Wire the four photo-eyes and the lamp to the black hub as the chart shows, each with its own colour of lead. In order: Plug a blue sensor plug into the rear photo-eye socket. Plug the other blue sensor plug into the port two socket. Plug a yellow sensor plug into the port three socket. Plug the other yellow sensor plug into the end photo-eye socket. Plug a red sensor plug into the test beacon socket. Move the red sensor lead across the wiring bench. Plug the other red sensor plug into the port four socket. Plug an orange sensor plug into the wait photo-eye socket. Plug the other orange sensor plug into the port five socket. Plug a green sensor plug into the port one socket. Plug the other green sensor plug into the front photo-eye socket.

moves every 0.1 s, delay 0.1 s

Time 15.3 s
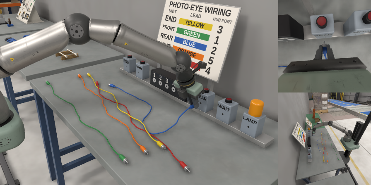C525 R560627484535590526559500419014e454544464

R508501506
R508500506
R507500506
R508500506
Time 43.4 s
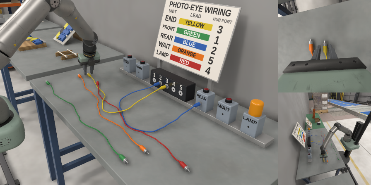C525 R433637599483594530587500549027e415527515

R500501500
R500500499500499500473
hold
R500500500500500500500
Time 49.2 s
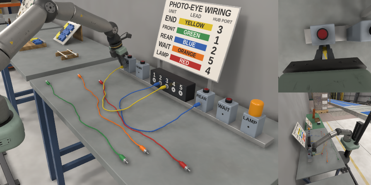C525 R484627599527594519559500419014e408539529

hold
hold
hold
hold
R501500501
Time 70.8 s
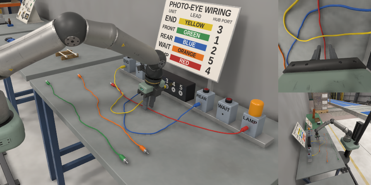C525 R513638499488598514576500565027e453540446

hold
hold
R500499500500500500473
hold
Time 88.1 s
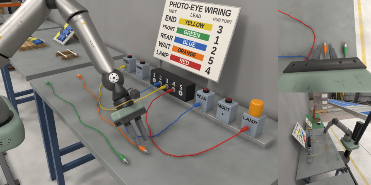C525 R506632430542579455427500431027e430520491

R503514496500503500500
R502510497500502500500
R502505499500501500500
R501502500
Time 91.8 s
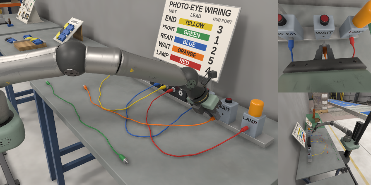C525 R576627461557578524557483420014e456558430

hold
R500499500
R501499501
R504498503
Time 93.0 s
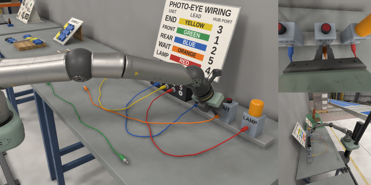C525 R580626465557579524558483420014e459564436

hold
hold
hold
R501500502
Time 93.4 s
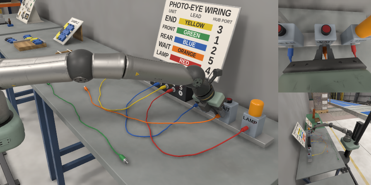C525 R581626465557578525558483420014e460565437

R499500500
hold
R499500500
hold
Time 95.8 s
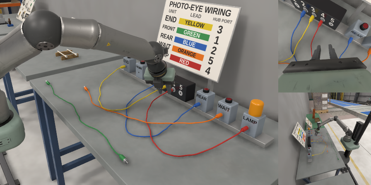C525 R528614493526586545593489466027e442533420

R454501530498489502500
R454501530498489502500
R453500530498489502500
R454501529498490502500
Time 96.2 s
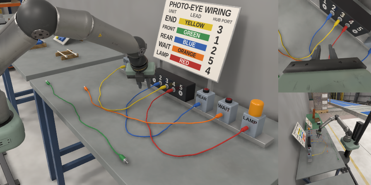C525 R507615507516588545598491483027e438527423

R454502529498490502500
R454502530498489502500
R454501529498489502500e500494514
R455502528497489502500e501495515
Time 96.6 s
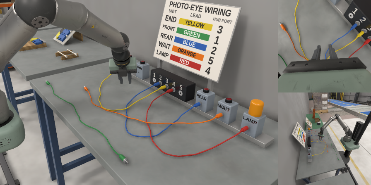C525 R487615520506590544600494499027e436521429

R455503528497489502500
R454504529498489501500
R454504529498489501500
R455506528497488501500
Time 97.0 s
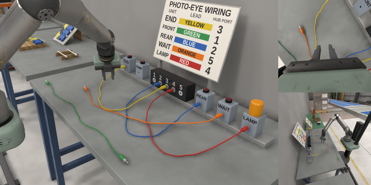C525 R466616533497591541599496516027e436518437

R455508528497488501500
R458513525497488501500
R464520521497488501500
R471523516498490500500
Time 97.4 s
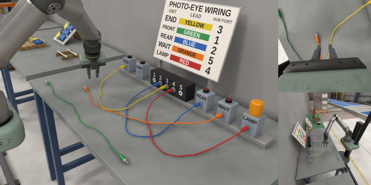C525 R447620546489593535594498534027e437518450

R480519511498493500500
R489512506499495500500
R497505502
R499501500
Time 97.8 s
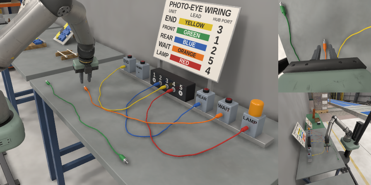C525 R437629551485594531589500545027e440521460

hold
hold
R500505501e504505501
R499511502500501500500
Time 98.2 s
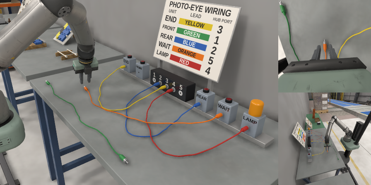C525 R437629552485594531589500546027e440521460

R498517503
R498519503500501500500
R499516503
R499511502500501500500
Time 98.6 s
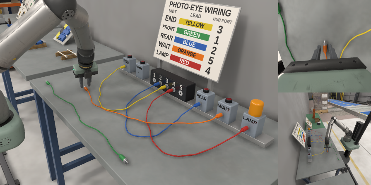C525 R436636553485594531590500544027e442524464

R499505501
hold
hold
R500500500500500500473
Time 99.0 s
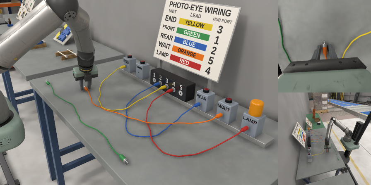C525 R436639553485594531590500544027e443525466

hold
hold
hold
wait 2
R500489500500503500500
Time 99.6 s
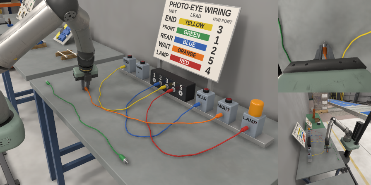C525 R436639553485594531590500544014e443525466

R501477500500507500500
R504467498500511500500
R510463496500514500500
R523468489500516500500
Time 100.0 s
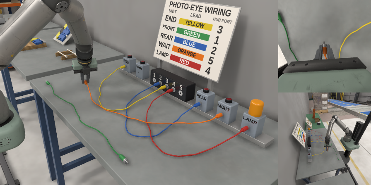C525 R438627553489594533595500531014e438519463

R536478483500517500500
R544486479500516501500
R547491478500516500500e500500481
R547495477500516500500
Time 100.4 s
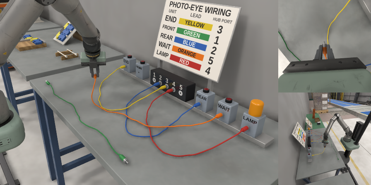C525 R454618545497594535600500506014e432512454

R547496477500515500500
R548497477500514500500
R547499477500514500500
R547500477500514500500
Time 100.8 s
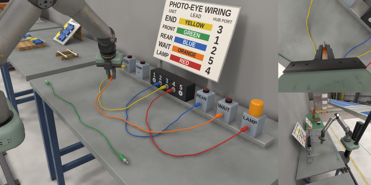C525 R475617534505594534599501483014e433514448

R547500477500514499500
R547500476499514499500
R547501477499514500500e510511495
R547502478500514500500
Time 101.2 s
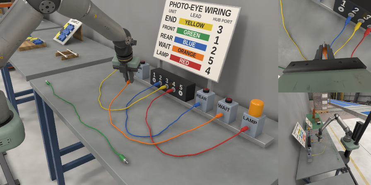C525 R496617523512594532593500462014e436517445

R548502477500514499500
R547502478500514499500
R547503479500515500500
R548504480500515499500
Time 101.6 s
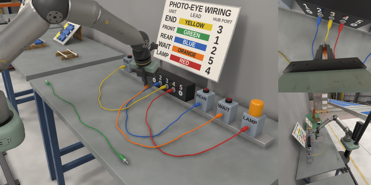C525 R517618513519594529582501443014e441523444

R548506483500515499500
R543512490500515500500
R536518498500515500500
R525517505500512499500
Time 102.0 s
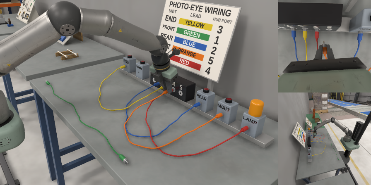C525 R537622506525594524567501426014e449533448

R514513508499508499500
R506508506
R502503502500501499500
hold
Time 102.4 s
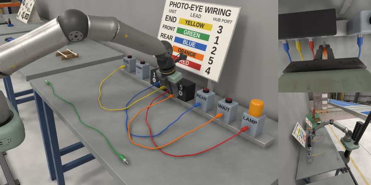C525 R543627508528594520559500419014e453539455

hold
R503500503e503506499
R506499505
R508500506
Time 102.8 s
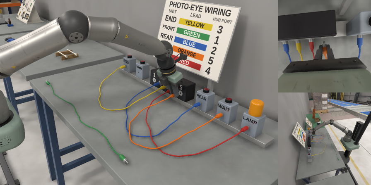C525 R544627509528594520559500419014e453540455

R508499506
R507500506
R507499506
R507499506
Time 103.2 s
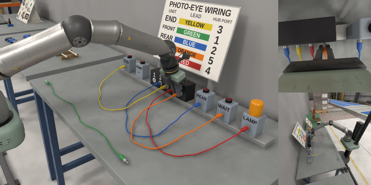C525 R547627511528594520559500419014e455544458

R507500506
R507500506
hold
hold
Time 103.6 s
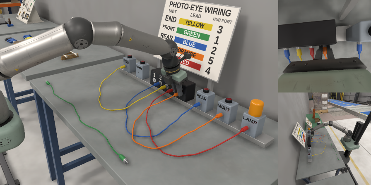C525 R548627512527594520559500419014e455546459

R501500502
R499500500
hold
hold
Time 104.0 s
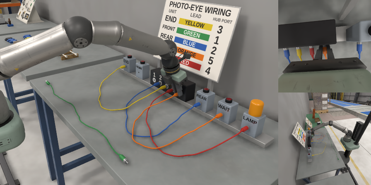C525 R548627512528594520559500419014e455545459

R498500500500500501513
hold
hold
hold
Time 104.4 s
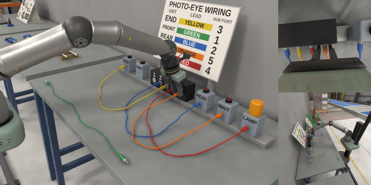C525 R547627512528594520558500419027e455545459

R500499499
R499493498500504500500
R496486496500509500500
R492480491500513500500
R489478485500516500500
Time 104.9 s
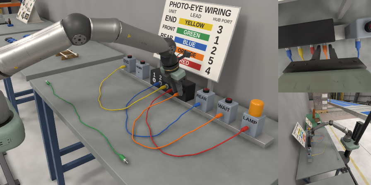C525 R546624511529594518553500415027e453542459

R485483476500518500500
R480489467500518500500
R477493460500518500500
R475495458500519500500
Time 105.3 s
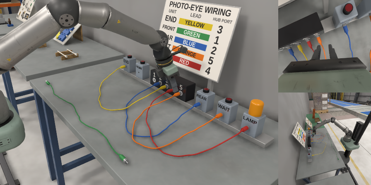C525 R540616500533594510529500404027e445527457

R474497457500519501500
R474498454499519501500e478476490
R473499452499519501500e478478491
R473500453500518500500
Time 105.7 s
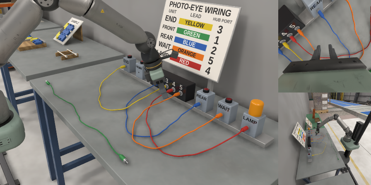C525 R528615481535594500499500400027e434514453

R473501453500518500500
R472501452500518501500
R472502453500518501500
R472503453500519501500
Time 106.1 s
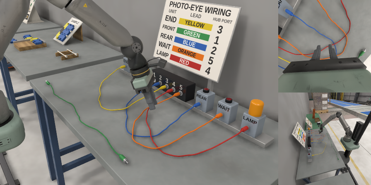C525 R515615459533594491471501404027e424506450

R472504453499519501500
R473504453499519500500
R473507455500519500500e490495493
R474510457500518501500
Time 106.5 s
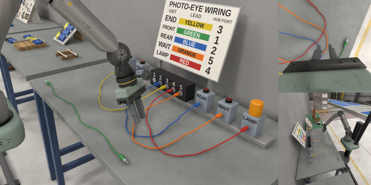C525 R502617439529594481444500417027e418501449

R477518462500517501500
R481524470500516500500
R487523479499513500500
R492518487499508500500
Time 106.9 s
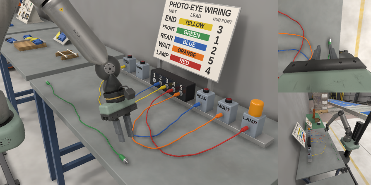C525 R491624422522594475424501435027e418502447

R496510495500504500500
R499503499
hold
R500500500
